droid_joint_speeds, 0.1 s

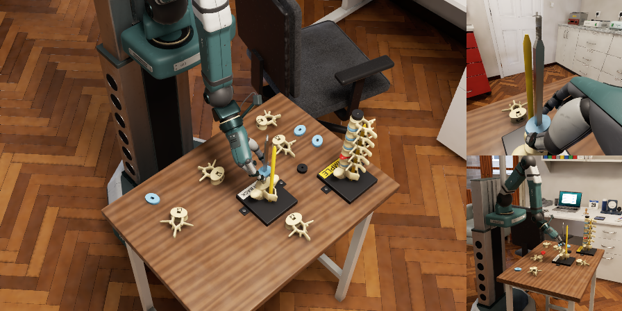R joints 12 35 140 -46 53, 528 -60 888, 49 39 -78, 63 -78 0, 21, tips 16 21 124, 15 71 125, 6 44 67. Torso joints 652. Base. Camera 1212 -778 2183, -47 42 -78, 66 75 0

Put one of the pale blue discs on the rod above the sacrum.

[0.01, 0.36, -0.10, -0.26, 0.00, 0.93, 0.000, 0.000, 0.000, 0.000, 0.000, 0.000, 0.000, 0.000, 0.000, 0.001, 0.000, 0.000, 0.00]
